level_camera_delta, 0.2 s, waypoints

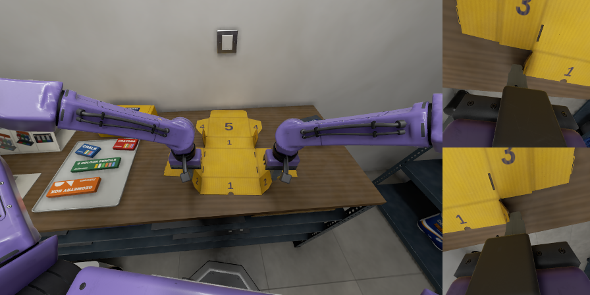R 187 512 309, 1 100 0, 100 -1 -1, 0. L -111 512 311, -1 100 0, 100 1 0, 0. Base. Head 7 49. Camera 579, 0 76 65, 100 0 0

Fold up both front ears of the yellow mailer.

R460504501501499501500 L540503501501499499500 B500500500 E502500
